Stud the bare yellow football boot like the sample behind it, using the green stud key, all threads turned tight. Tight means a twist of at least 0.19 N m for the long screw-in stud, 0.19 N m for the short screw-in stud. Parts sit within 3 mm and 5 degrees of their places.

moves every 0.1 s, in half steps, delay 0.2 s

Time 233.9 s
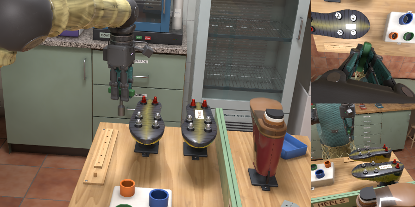C524 R478622546501600500472500404015e443543433

R457578485499486503500e515524489
R482596496499486503500e530532501
R496598499500486500500e537536509
R500594500500486500500e537536511
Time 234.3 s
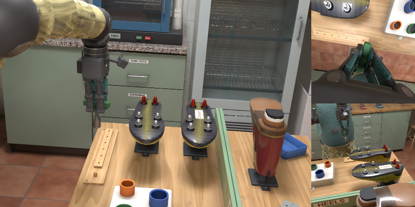C524 R463632541500600500483500401015e442544427

R500588500500488500500e534534512
R500576500e528528514
R498560501e523522511
R498544501
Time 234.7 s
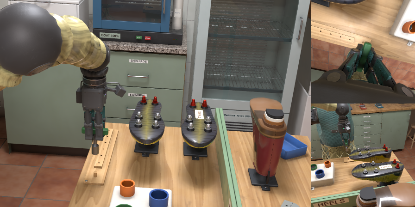C524 R463653541500600499493499400015e450552430

R500532500
R500516500
hold
hold
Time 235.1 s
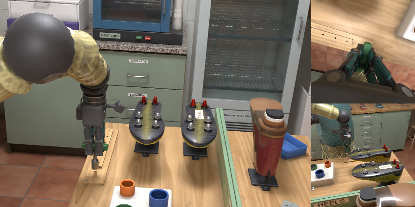C524 R463664541500600499493499400015e454556432

R500498500500498500500
hold
hold
hold
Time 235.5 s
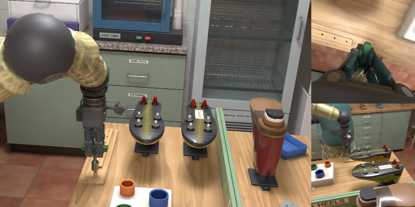C524 R463665541500600499494499400015e454556432

R498504501
R500510500
R500512500
R501510502
R500510500
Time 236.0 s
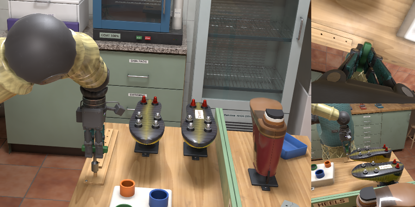C524 R463666541500600499494499400015e454556433

R500512500
R498512501e508510497
R498510501
R500510500
